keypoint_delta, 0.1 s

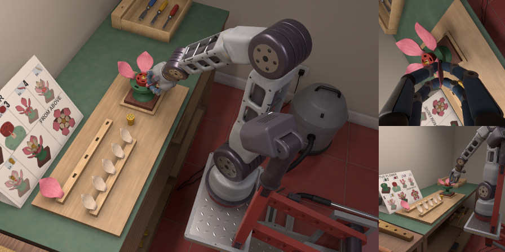R -33 962 962, -31 83 46, 48 56 -68, 0, tips 18 -11 146, 18 5 146, -18 7 146, -18 -9 146. Base. Camera 1147, 7 78 62, 100 -9 0

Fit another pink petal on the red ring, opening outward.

R501506499500500502499500502t500513494i499481491m500482490r499519491 B500500500
